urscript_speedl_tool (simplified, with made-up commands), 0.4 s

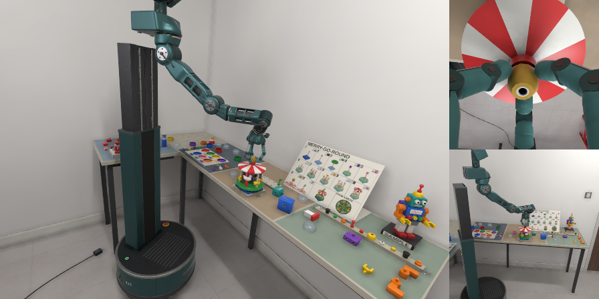R 189 406 1099, -1 100 0, 21 0 -98, 27, tips 0 -23 152, 18 10 152, -19 11 152. Base. Camera 1391, 3 32 95, 100 -9 0

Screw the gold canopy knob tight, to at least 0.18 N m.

speedl(in_tool([-0.001, 0.000, 0.002, 0.00, 0.01, 1.46]), a=5)
rq_move(239)
set_thumb([0.000, 0.024, -0.010])
set_index([-0.027, -0.016, -0.016])
set_middle([0.029, -0.017, -0.017])
set_base([0.000, 0.000, 0.000])
